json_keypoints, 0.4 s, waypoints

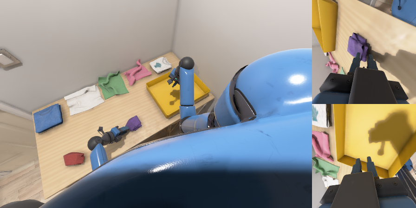R 485 -344 172, 22 13 -97, -84 -48 -26, 20. L 361 71 48, 25 -64 -73, -27 67 -69, 24. Base. Camera 86 -27 851, 40 -19 -89, -43 -90 0
{"right": {"points": [457.9, -359.1, 287.9, 501.2, -334.5, 176.9, 467.8, -353.5, 166.8]}, "left": {"points": [330.4, 147.8, 134.7, 354.9, 85.9, 32.4, 366.7, 56.1, 62.8]}, "base": [0.0, 0.0, 0.000]}

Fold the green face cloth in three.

{"right": {"points": [458.3, -359.2, 287.8, 501.6, -334.6, 176.9, 468.2, -353.6, 166.7]}, "left": {"points": [309.3, 134.2, 184.1, 335.1, 94.4, 71.6, 355.6, 63.8, 95.8]}, "base": [0.0, -0.1, 0.000]}
